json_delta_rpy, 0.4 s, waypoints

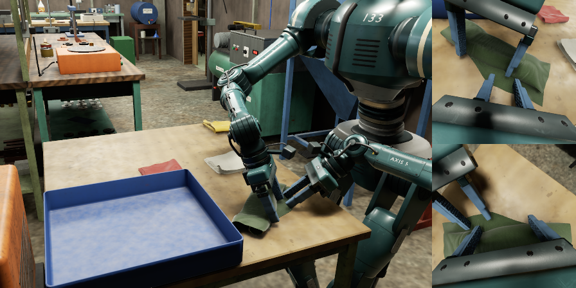R 370 77 21, -31 27 -91, 66 75 -1, 100. L 311 55 16, 65 -35 -68, -48 -88 0, 40. Base. Camera 891 757 518, -43 -83 -37, -89 45 2

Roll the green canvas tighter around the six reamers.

{"right": {"position": {"x": 1.6, "y": -0.3, "z": -0.4}, "rotation": {"roll": -0.1, "pitch": -0.3, "yaw": 0.3}}, "left": {"position": {"x": -9.3, "y": 7.6, "z": -11.6}, "rotation": {"roll": 1.1, "pitch": 2.0, "yaw": 0.3}}}
